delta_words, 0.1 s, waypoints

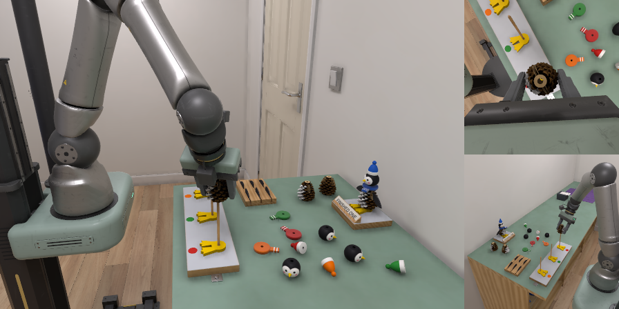R -30 315 608, 10 89 44, 97 0 -24, 54. Base. Camera 485, 0 35 94, 100 0 0

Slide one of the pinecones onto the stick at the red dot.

R down 7 away 1 close 7 B500500500
